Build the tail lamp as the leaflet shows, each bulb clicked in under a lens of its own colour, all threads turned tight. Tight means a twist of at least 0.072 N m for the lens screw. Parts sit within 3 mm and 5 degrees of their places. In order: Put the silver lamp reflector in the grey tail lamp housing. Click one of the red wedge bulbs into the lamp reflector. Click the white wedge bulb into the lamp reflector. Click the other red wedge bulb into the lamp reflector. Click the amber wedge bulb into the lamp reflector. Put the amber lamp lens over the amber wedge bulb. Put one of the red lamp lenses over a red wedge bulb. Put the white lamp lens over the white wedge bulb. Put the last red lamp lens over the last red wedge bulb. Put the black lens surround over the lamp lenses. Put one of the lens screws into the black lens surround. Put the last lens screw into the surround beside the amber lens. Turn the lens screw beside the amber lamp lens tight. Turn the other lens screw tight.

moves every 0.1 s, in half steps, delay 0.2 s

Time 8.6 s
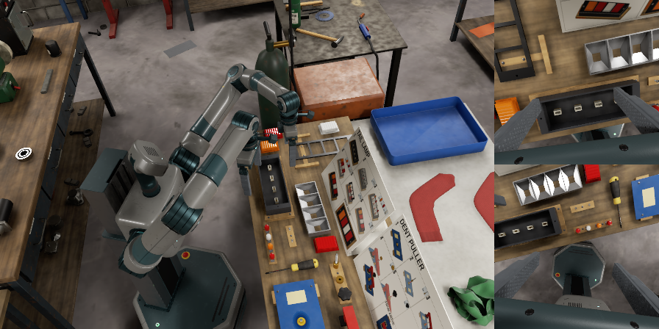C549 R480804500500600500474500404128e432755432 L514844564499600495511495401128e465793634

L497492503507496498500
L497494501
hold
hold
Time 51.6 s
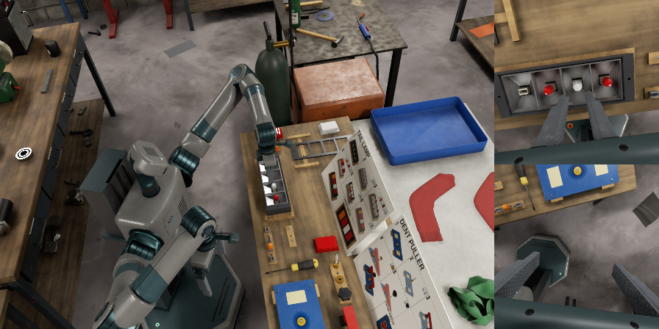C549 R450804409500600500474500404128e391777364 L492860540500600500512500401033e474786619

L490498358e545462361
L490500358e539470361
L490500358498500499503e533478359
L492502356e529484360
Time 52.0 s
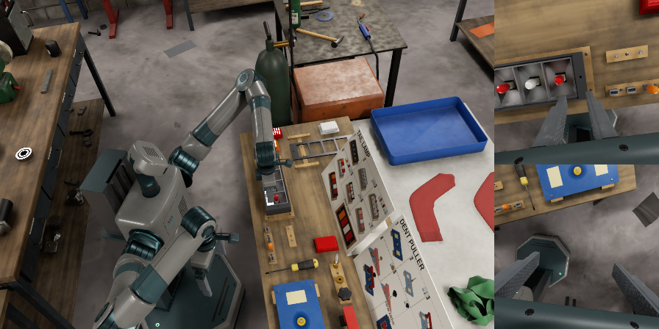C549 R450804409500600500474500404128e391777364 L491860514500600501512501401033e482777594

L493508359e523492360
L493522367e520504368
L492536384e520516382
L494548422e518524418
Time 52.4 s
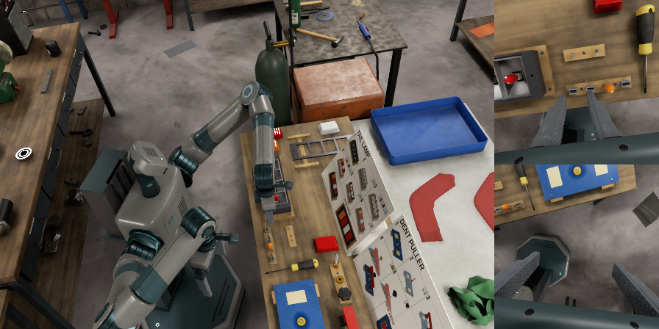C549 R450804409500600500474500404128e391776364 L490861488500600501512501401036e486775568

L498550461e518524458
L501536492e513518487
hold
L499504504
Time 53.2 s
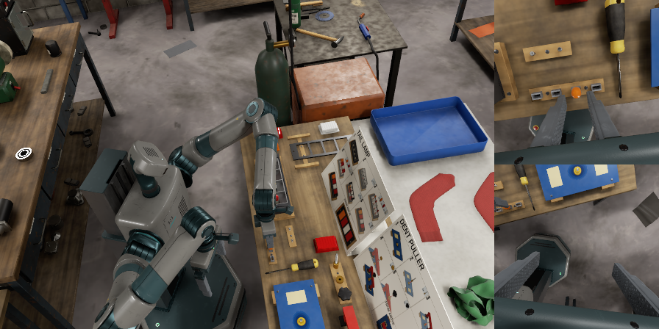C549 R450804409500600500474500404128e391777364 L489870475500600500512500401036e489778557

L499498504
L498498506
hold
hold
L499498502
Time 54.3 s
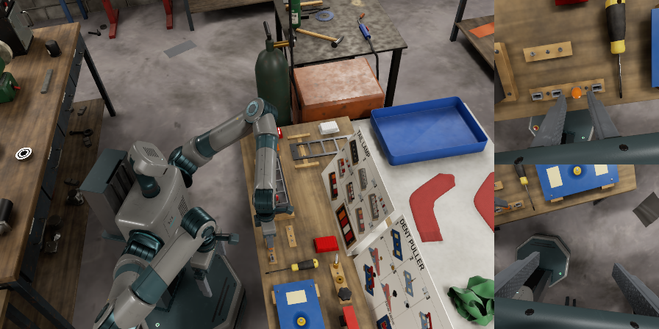C549 R450804409500600500474500404128e391777364 L489871476500600500512500401036e489779557

L497536503
L497530503
L497520503
hold
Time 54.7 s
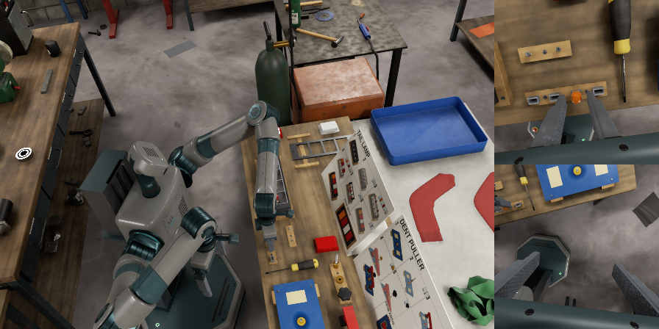C549 R450804409500600500474500404128e391777364 L489877475500600500512500401036e491782556

L499500502498500499500
L499498502
L499498502498500499464
L499498502500500500500
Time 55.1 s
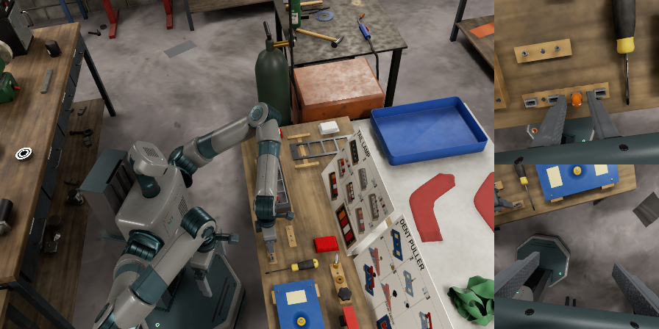C549 R450804409500600500474500404128e391777364 L489880476500600500512500401036e491783556

hold
hold
hold
hold
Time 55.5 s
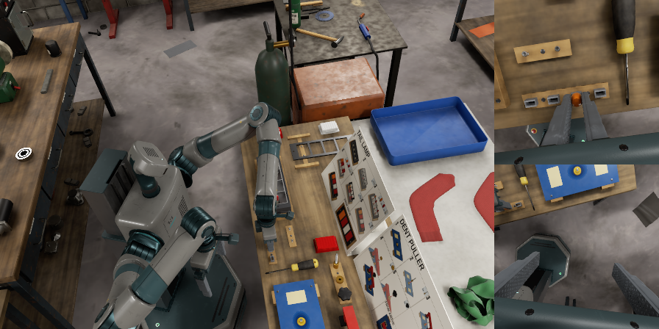C549 R450804409500600500474500404128e391777364 L489879476500600500512500401018e492783556

L499468502
L498436506e483472513
L498400525e471456537
L498384550
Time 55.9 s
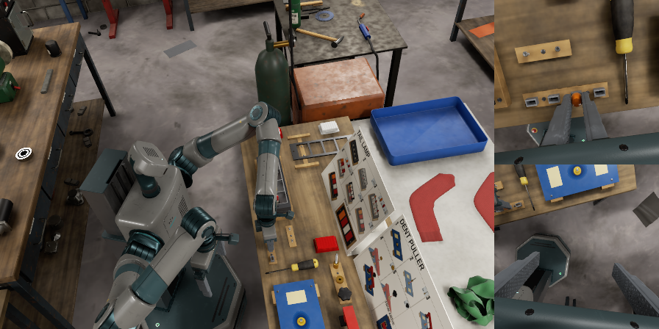C549 R450804409500600500474500404128e391776364 L489875476500600500512500401018e490781557

L501394589
L503420621
L501454645e473498641
L502478656e471510648
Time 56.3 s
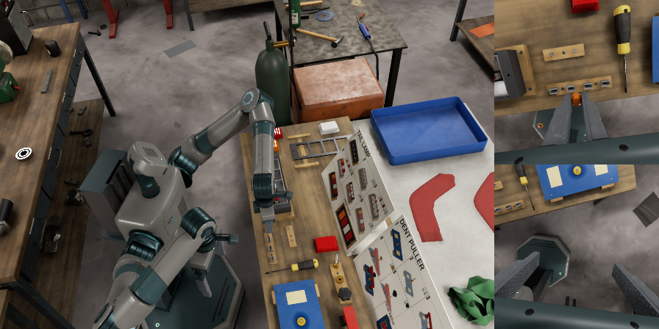C549 R450804409500600500474500404128e391776364 L489857489500600499512499401018e485774573

L500494660e468524649
L501500658e464536648
L501502658e459546646
L501502658e451554644
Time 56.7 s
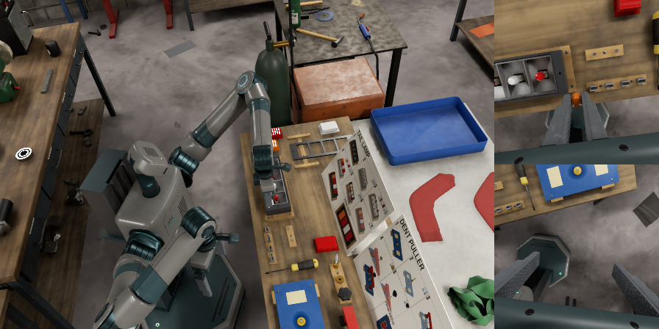C549 R450804409500600500474500404128e391777363 L490854516500600499512499401018e478777601

L502502661
L502502661
L503504659
L501510658e430588616
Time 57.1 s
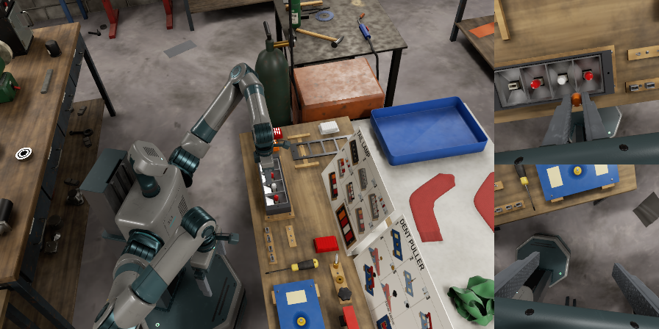C549 R450803409500600500474500404128e391777363 L491854545500600498512498401018e468789628

L502526650
L500544635
L500560590
L500562546
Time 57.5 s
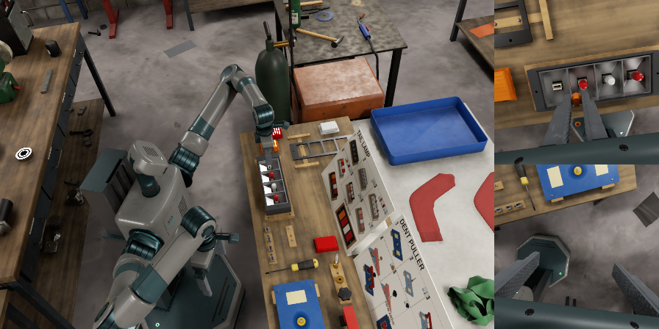C549 R450803410500600500474500404128e391776363 L491858571500600498512498401018e456806648

L499544515
hold
hold
hold
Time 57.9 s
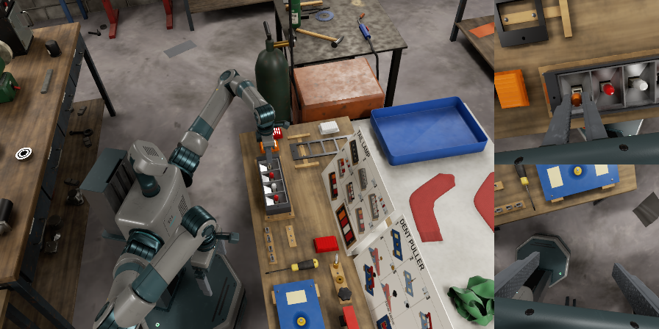C549 R450804409500600500474500404128e391776363 L492867577500600500512500401018e454814652

hold
hold
L497498497
hold
hold
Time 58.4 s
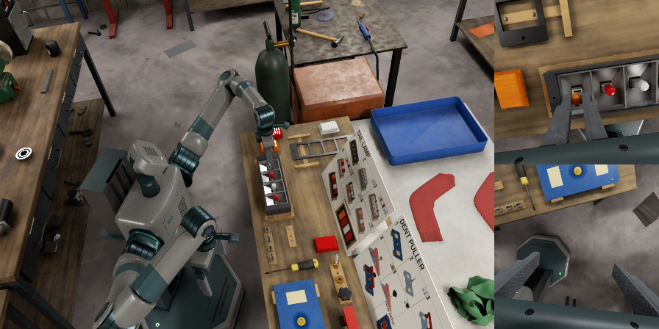C549 R450803410500600500474500404128e391776363 L492867577500600500512500401018e454814652

hold
L498506499
L498512499
L496518499
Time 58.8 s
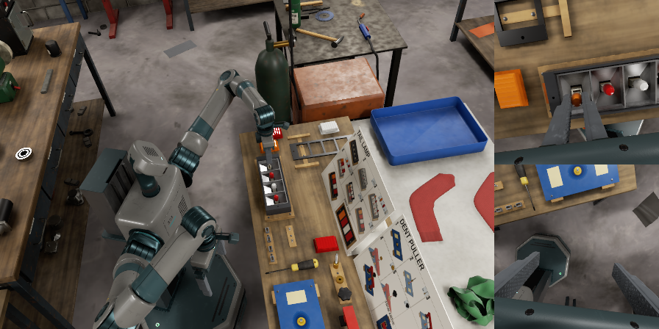C549 R450803409500600500474500404128e391776363 L491867577500600500512500401018e454814652

L496520499
L498522499
L498522499
L498522499
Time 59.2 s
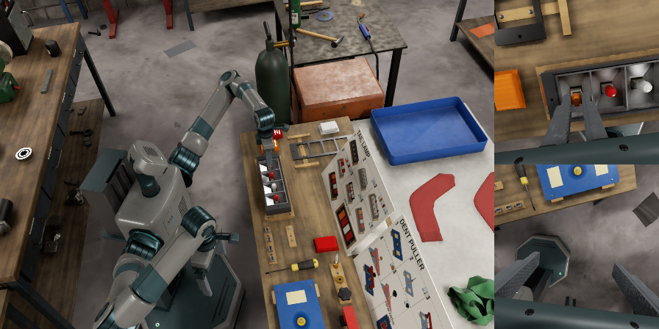C549 R450803409500600500474500404128e391776363 L491871577500600500512500401018e454816652

L498522499e500502500
L498520499
L498520499
hold
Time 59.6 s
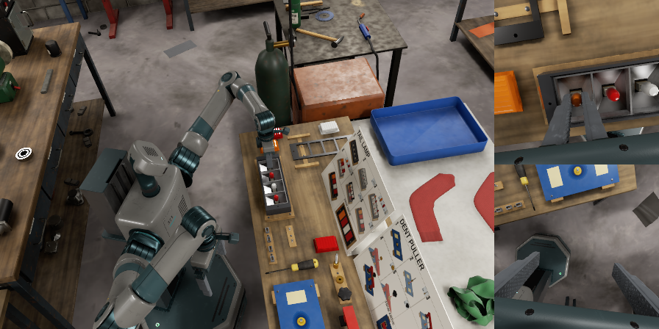C549 R450803409500600500474500404128e391776363 L491874577500600500512500401018e454816653

hold
L498512499
L498504499
L498498499
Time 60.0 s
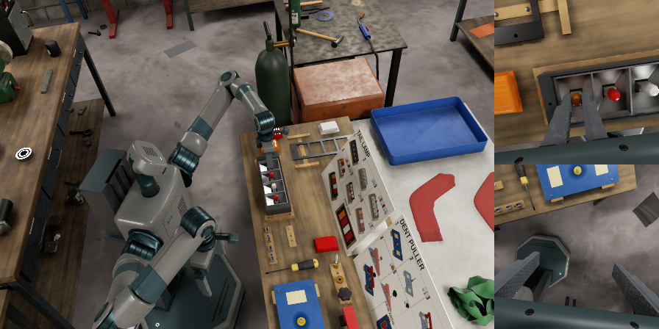C549 R450804409500600500474500404128e392777363 L491874577500600500512500401018e454816653

L498494499
L498492499
hold
hold
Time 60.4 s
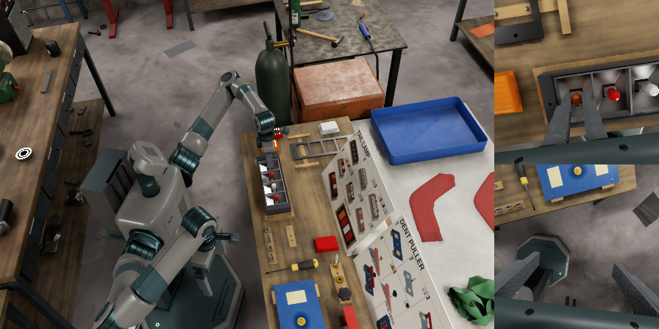C549 R450803410500600500474500404128e391777364 L491874577500600500512500401018e454817653

L498492499500498500512
hold
L496494499500500500500
hold
L498500499
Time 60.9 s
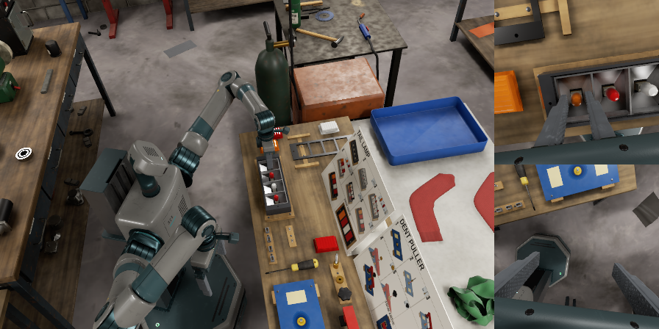C549 R450803409500600500474500404128e391776364 L491873577500600499513499401030e454816653

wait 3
R498496499 L498494499
R498484499e502486501 L498484499e501480498
R498468499e502468501 L498466499e501464498
R496450501e504454501 L496450499e503450499
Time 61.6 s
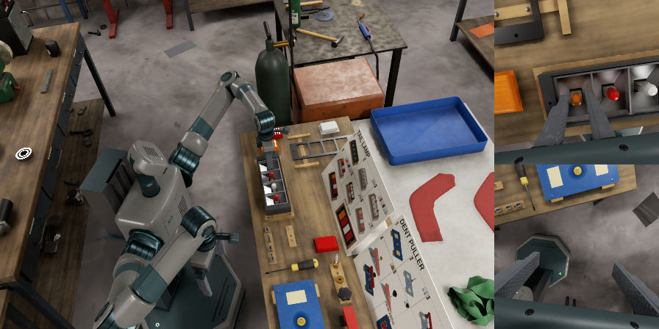C549 R450803409500600500474500404128e392776364 L491873577500600499512499401030e454816653

R496438501e505446504 L496438499e503446497
R496440499e503448503 L498440499e503446497
R498446499e504450501 L498446499e503448499
R498450499e503452499 L498450499e503450499
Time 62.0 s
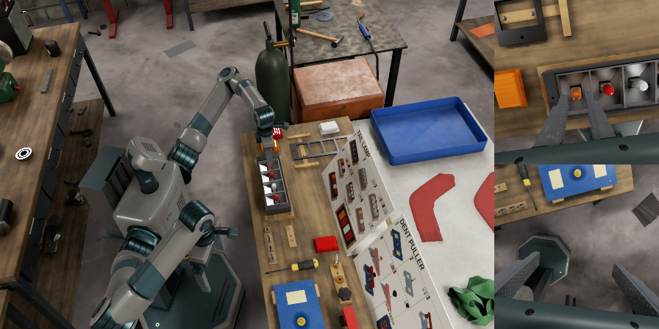C549 R450794410500600500474500404128e392767364 L491864577500600499512499401030e454806652

R498448499e502450501 L498448499e503448499
R498450499e502450501 L497448501e503448499
R496452499e503450499 L497450501e503448499
R496460499e501454496 L498458499e503450499
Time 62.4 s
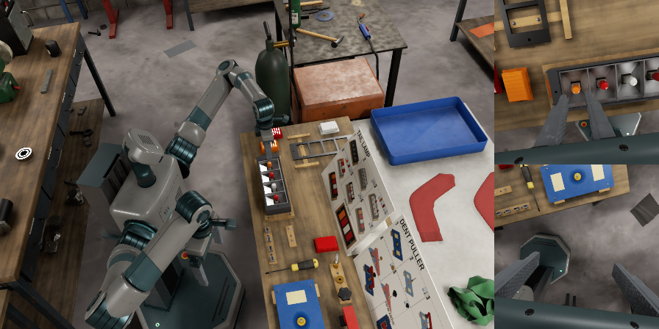C549 R450785409500600500474500404128e392758364 L491855577500600499512499401030e454797652

R498474499e501468496 L498474499e503466499
hold
hold
hold
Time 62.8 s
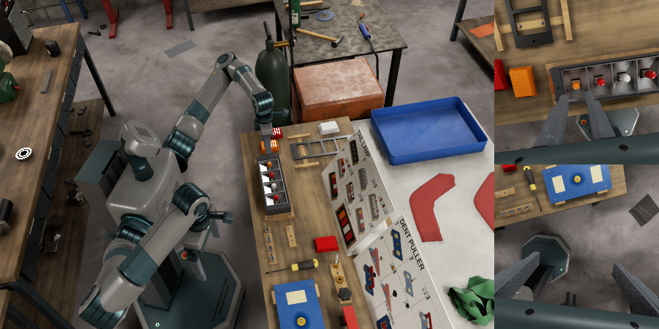C549 R450779409500600500474500404128e391751363 L491848577500600499512499401030e454791653

R496498501
hold
L496498501500500500511
L496504518500520500500
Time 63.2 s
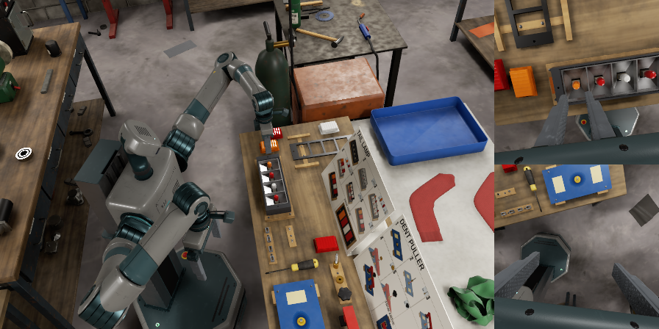C549 R450779410500600500474500404128e391752363 L491848577500600499512499401030e454791653

L499510542502548501525
L499518567503576499500
L498524583501592498516
L497526592500602500500
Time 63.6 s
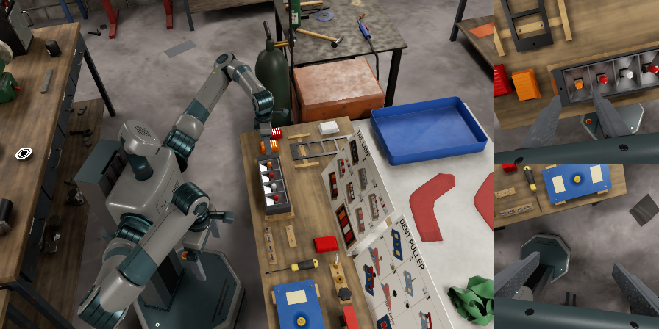C549 R450779409500600500474500404128e391752363 L492850581500600500494500400057e450797656

L497528592502606501500
L498530590502606501515
L499536586503604499500
L499544582503600499500
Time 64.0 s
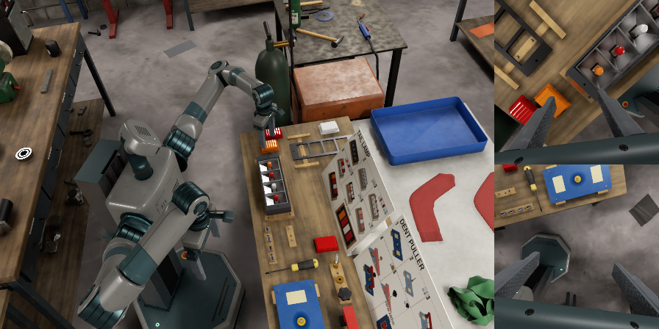C549 R450778410500600500474500404128e391752363 L492855598500600499437499423087e439811663

L497558573503596499500
L498568556503582499500
L499572535503552499500
L499560515
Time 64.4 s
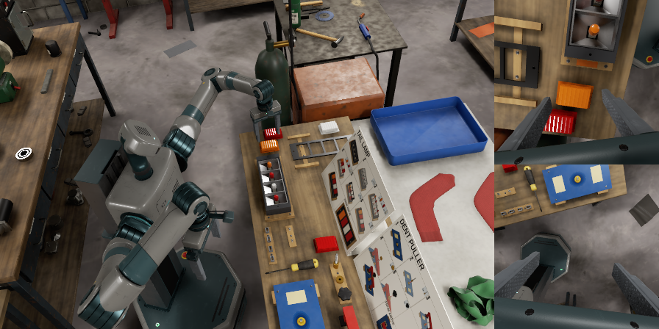C549 R450779410500600500474500404128e391752363 L492864612500600500404500474088e429822666

L499534504
hold
hold
L496498499
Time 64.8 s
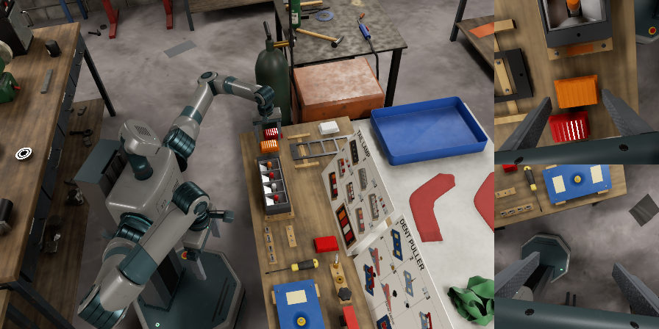C549 R450779410500600500474500404128e391752363 L492874615500600501401500490088e427824666

hold
L496504499
L496516501498500499500
L496530501
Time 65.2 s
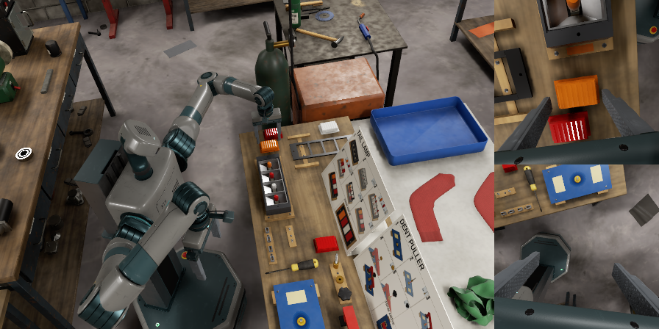C549 R450779410500600500474500404128e391752363 L492874615500600501401500489088e426824666

L495540503
L497540501500500500500
L496534499
L498522499
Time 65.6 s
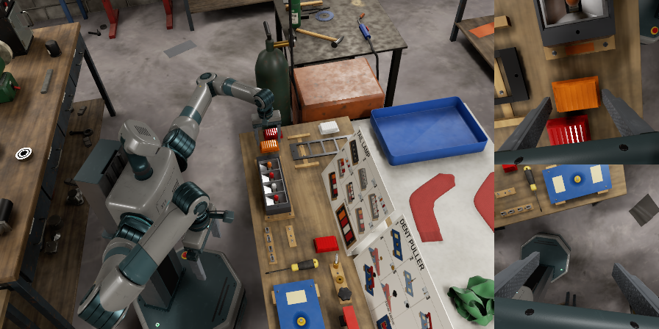C549 R450779410500600500474500404128e391752363 L491880615500600500401500489088e424826667

hold
L498502499
hold
L498498499500500500460
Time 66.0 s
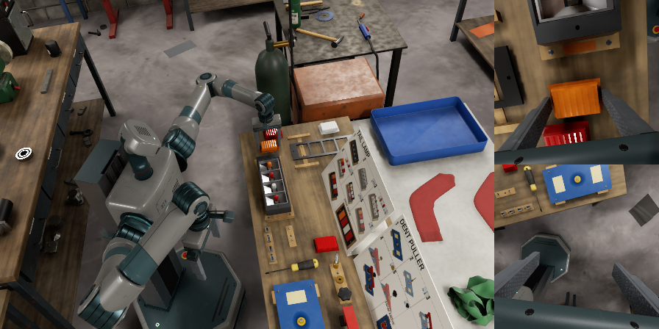C549 R450779410500600500474500404128e391752363 L491884615500600500401500489088e424826667

L498498499500500500460
L498498499500500500490
L499498497500500500490
L499498497500500500490
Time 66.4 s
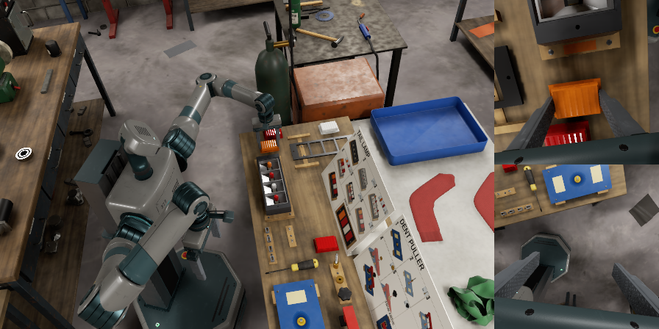C549 R450779410500600500474500404128e391752363 L491884615500600500401500489075e424826667

hold
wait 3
L496472499
L497442497
L497406489
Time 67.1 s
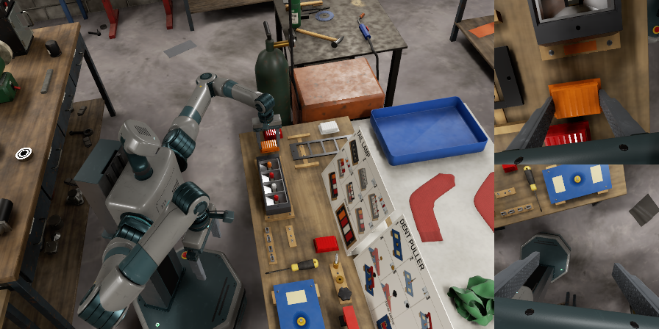C549 R450779410500600500474500404128e391752363 L491883615500600500401500489075e424826667

L498386474
L498386442
L498402411
L498436384
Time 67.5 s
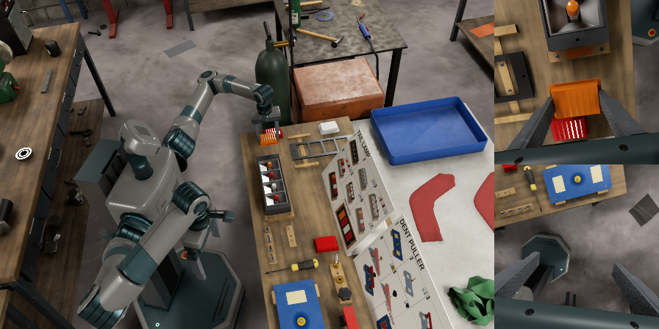C549 R450778410500600500474500404128e391751363 L491865611501600500401501489075e430820666

L497468368499498502500e593414461
L497494362
L497508373498496499500
L496526408
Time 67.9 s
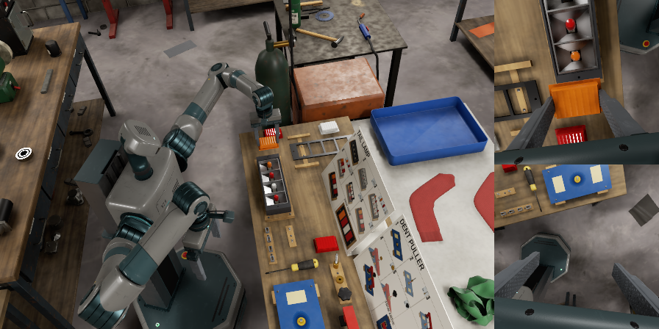C549 R450779410500600500474500404128e391752364 L491857589500600501401500489075e447805659

L495538450
L497532482
hold
L498504499
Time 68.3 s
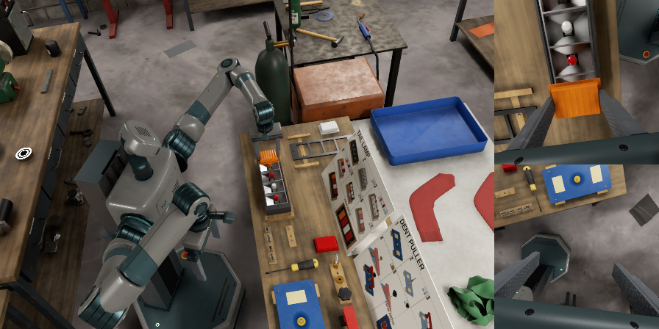C549 R450779409500600500474500404128e391752363 L491862577500600500401500487075e455800654

hold
hold
hold
L500506500
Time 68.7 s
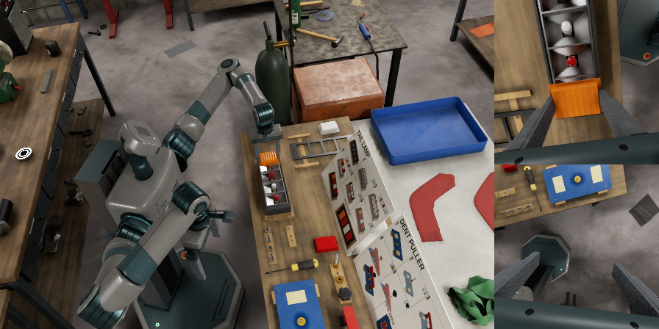C549 R450779410500600500474500404128e391752364 L491863577500600500401500487075e455800654

L499516502
L499526502
L497532501
L498528499
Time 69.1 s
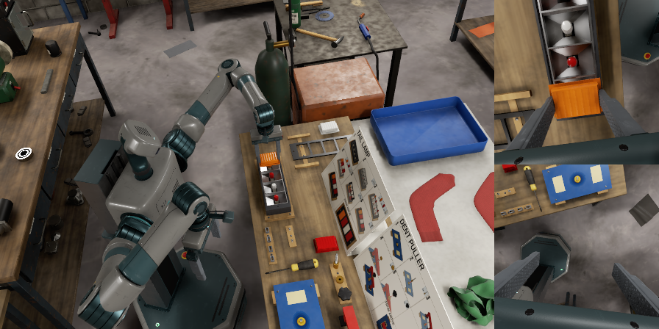C549 R450779410500600500474500404128e391752363 L491866577500600500401500487075e455801654

L498522499
L498518499
L498514499
L498512499
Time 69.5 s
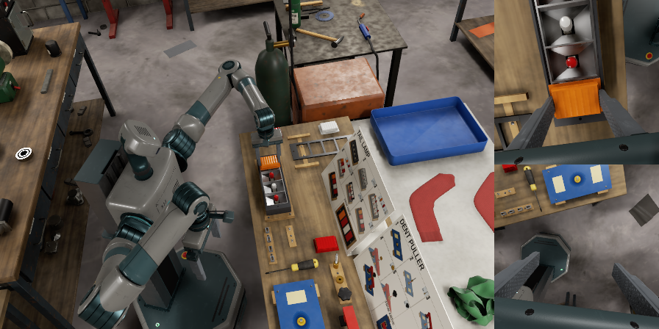C549 R450779410500600500474500404128e391752363 L491871577500600500401500487075e455803654

L498510499
hold
hold
L498502499500500500513
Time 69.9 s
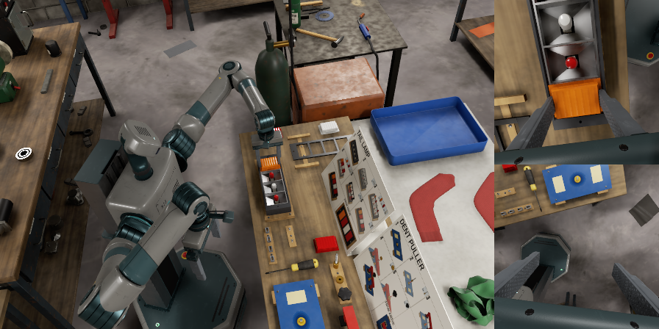C549 R450779410500600500474500404128e391752363 L491872577500600500401500487075e455803654

hold
R498498499
hold
L498492499
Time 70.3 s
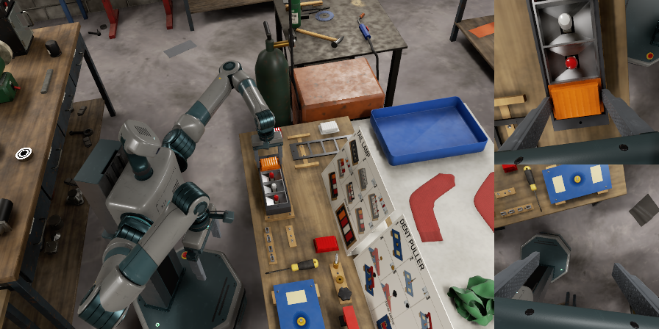C549 R450779410500600500474500404128e391752363 L491873577500600500401500487088e456804654

L497472501
L499450510
L502436545
L507438582
L508456616
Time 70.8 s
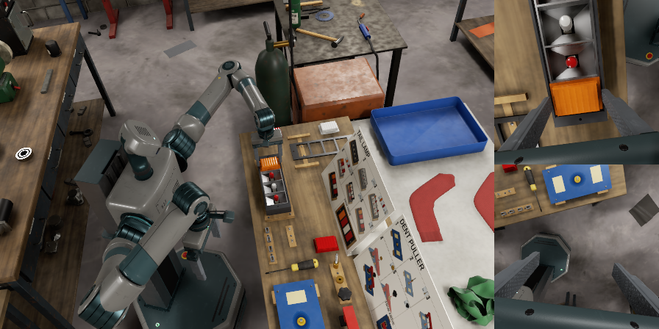C549 R450778409500600500474500404128e391752364 L492868578500600500401500487088e453803655

L509474633
L511490640
L512498643
L513506641e435556519
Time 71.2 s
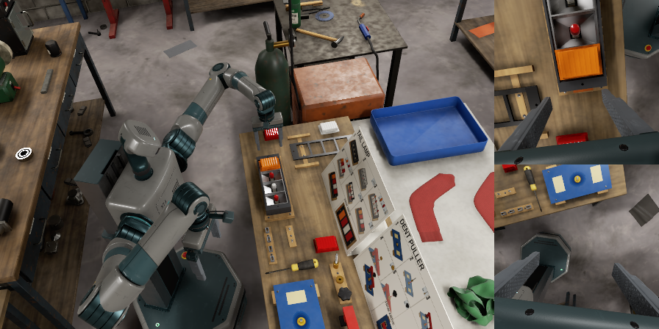C549 R450778410500600500474500404128e391752364 L494860598500600499401500487088e438814663

L512514638e446556512
L509536627
L508556606
L505566569
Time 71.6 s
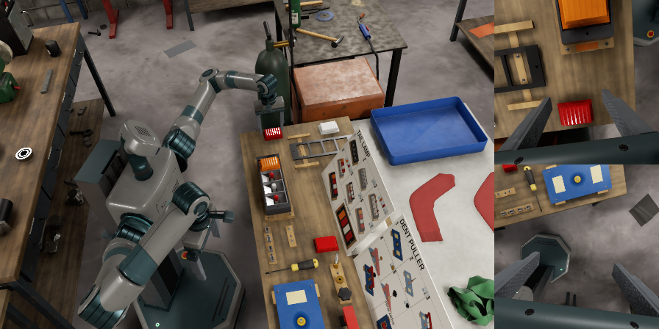C549 R450778410500600500474500404128e391751364 L496862623500600498401500487088e427824666

L501560534
L499538510
hold
L498502499
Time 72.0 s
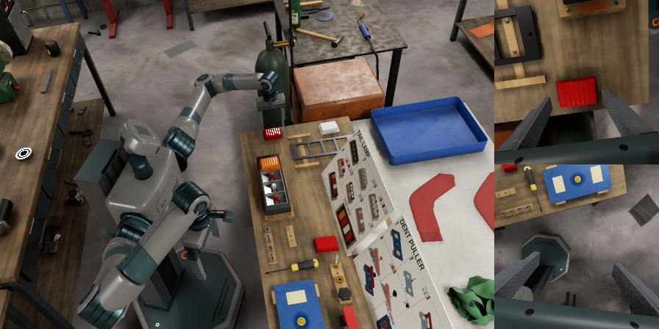C549 R450778410500600500474500404128e391751363 L497873635500600499401500487088e422828667

hold
hold
L496512501
L493526502e489496503
L493538502
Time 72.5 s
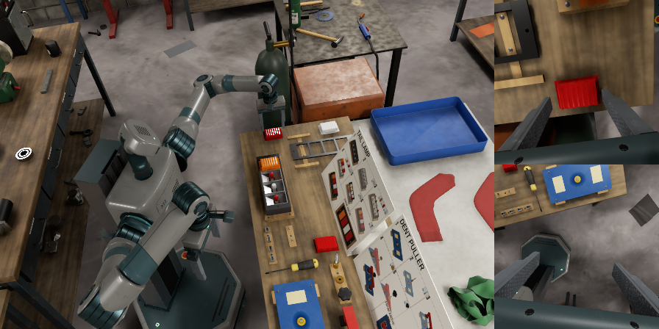C549 R450778410500600500474500404128e392751363 L497874635500600500401500487088e421828667

L496540501
L498534499
L498526499
L496514499
